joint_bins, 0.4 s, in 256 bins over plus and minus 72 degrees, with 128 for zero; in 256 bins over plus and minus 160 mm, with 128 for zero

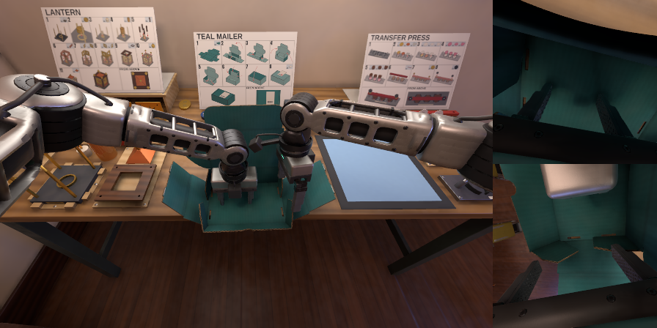R joints 75 25 -89 90 84 -91 -37, 419 -88 911, -16 -3 -99, 97 19 -17, 109. L joints 84 16 -116 87 84 -62 80, 428 50 835, 1 0 -100, 11 -99 0, 69. Torso joints 464. Base. Head 3 48. Camera 115 4 1336, 67 4 -74, 5 -100 0

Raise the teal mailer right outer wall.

127 130 127 133 120 134 135 219 128 128 128 128 128 128 128 161 128 128 128 128 128 128
